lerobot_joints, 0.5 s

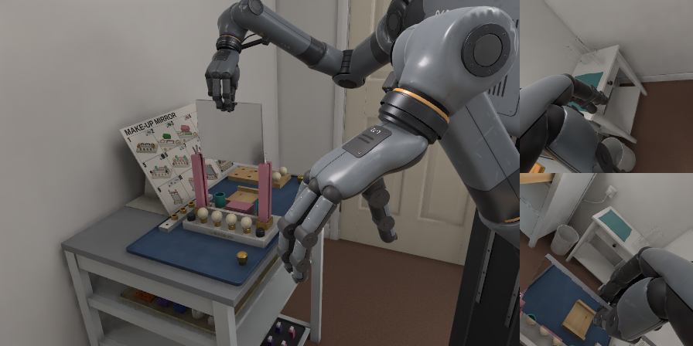R joints -6 60 28 116 95 -90 -38, 449 -412 1139, 2 1 -100, 58 81 3, 0, tips 17 37 123, 24 54 124, 6 53 124, -14 43 57. L joints 5 1 -12 140 -7 -108 10, 454 203 1114, 0 0 -100, -100 0 0, 96, tips 17 13 122, 29 -106 123, 6 -107 125, -18 -107 121. Torso joints 783. Camera 627 522 1346, -24 -89 -38, -96 28 -4
{"right_j1.pos": -6.1, "right_j2.pos": 59.9, "right_j3.pos": 27.8, "right_j4.pos": 116.5, "right_j5.pos": 94.6, "right_j6.pos": -90.1, "right_j7.pos": -37.6, "right_grip.pos": 0, "right_thumb_x.pos": 16.6, "right_thumb_y.pos": 37.2, "right_thumb_z.pos": 123.0, "right_index_x.pos": 24.2, "right_index_y.pos": 54.4, "right_index_z.pos": 123.8, "right_middle_x.pos": 5.6, "right_middle_y.pos": 52.6, "right_middle_z.pos": 123.9, "right_ring_x.pos": -13.5, "right_ring_y.pos": 42.7, "right_ring_z.pos": 56.6, "left_j1.pos": 5.4, "left_j2.pos": 0.6, "left_j3.pos": -12.0, "left_j4.pos": 139.8, "left_j5.pos": -7.1, "left_j6.pos": -108.5, "left_j7.pos": 9.6, "left_grip.pos": 100, "left_thumb_x.pos": 16.9, "left_thumb_y.pos": 12.7, "left_thumb_z.pos": 122.0, "left_index_x.pos": 29.1, "left_index_y.pos": -106.0, "left_index_z.pos": 123.5, "left_middle_x.pos": 5.6, "left_middle_y.pos": -106.9, "left_middle_z.pos": 124.6, "left_ring_x.pos": -18.0, "left_ring_y.pos": -107.0, "left_ring_z.pos": 121.0, "t1.pos": 783.1}

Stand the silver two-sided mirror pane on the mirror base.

{"right_j1.pos": -6.2, "right_j2.pos": 61.2, "right_j3.pos": 27.8, "right_j4.pos": 115.2, "right_j5.pos": 94.6, "right_j6.pos": -88.9, "right_j7.pos": -36.6, "right_grip.pos": 0, "right_thumb_x.pos": 21.6, "right_thumb_y.pos": 73.6, "right_thumb_z.pos": 103.4, "right_index_x.pos": 23.2, "right_index_y.pos": 36.7, "right_index_z.pos": 115.3, "right_middle_x.pos": 5.6, "right_middle_y.pos": 33.7, "right_middle_z.pos": 111.9, "right_ring_x.pos": -13.5, "right_ring_y.pos": 42.8, "right_ring_z.pos": 56.5, "left_j1.pos": 5.5, "left_j2.pos": 0.6, "left_j3.pos": -11.9, "left_j4.pos": 139.9, "left_j5.pos": -7.1, "left_j6.pos": -108.7, "left_j7.pos": 9.5, "left_grip.pos": 100, "left_thumb_x.pos": 16.9, "left_thumb_y.pos": 12.7, "left_thumb_z.pos": 122.0, "left_index_x.pos": 29.1, "left_index_y.pos": -106.0, "left_index_z.pos": 123.5, "left_middle_x.pos": 5.6, "left_middle_y.pos": -106.9, "left_middle_z.pos": 124.6, "left_ring_x.pos": -18.0, "left_ring_y.pos": -107.0, "left_ring_z.pos": 121.0, "t1.pos": 782.3}
